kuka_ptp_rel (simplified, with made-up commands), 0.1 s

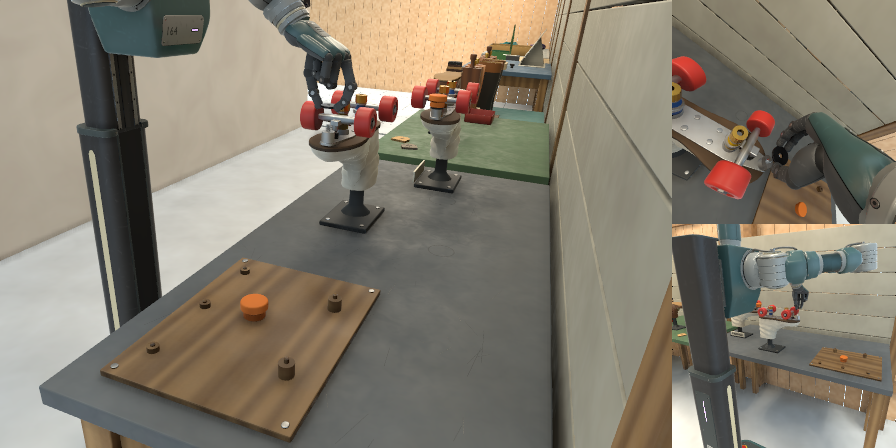R joints 100 47 -102 131 52 -79 90, 479 -76 1042, 5 1 -100, 100 0 5, 24, tips 15 28 124, 23 67 125, 6 67 126, -10 43 55, -22 42 51. Torso joints 733. Base. Camera 814 -921 1199, -32 86 -40, 93 36 5

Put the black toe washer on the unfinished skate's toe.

PTP_REL {A1 -0.78, A2 0.08, A3 -0.27, A4 -0.09, A5 -0.84, A6 0.45, A7 0.28}
GRIP(9.5)
SET_middle({middle_x 0.5, middle_y 1.4, middle_z 0.2})
